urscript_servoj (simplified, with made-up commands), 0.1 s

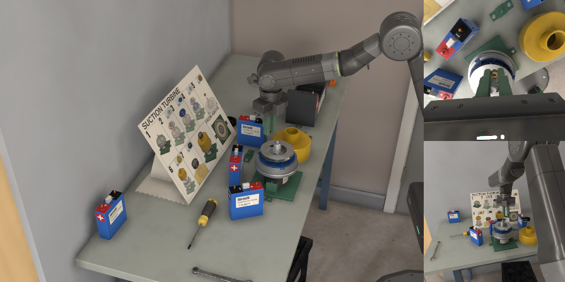R joints 7 41 65 0 74 -145, 627 -139 182, 0 0 -100, -67 -74 0, 12. Torso joints 416. Camera 635 1287 1129, 10 -82 -57, -99 -10 -3
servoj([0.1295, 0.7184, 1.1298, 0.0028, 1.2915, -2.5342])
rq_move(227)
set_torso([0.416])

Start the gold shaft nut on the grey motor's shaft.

servoj([0.0971, 0.6685, 1.1757, 0.0031, 1.2974, -2.7812])
rq_move(255)
